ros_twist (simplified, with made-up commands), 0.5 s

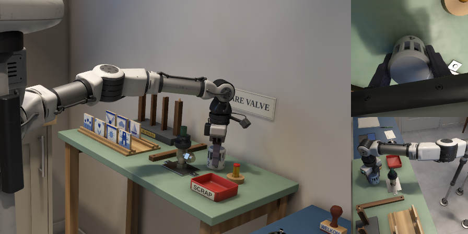R 860 -284 33, 0 -1 -100, -96 -30 1, 56. Camera -400 -751 521, 87 43 -26, 46 -89 6

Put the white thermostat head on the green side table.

twist: {linear: {x: 0.001, y: -0.001, z: -0.007}, angular: {x: 0.00, y: 0.00, z: 0.00}}
gripper: {position: 0.068}
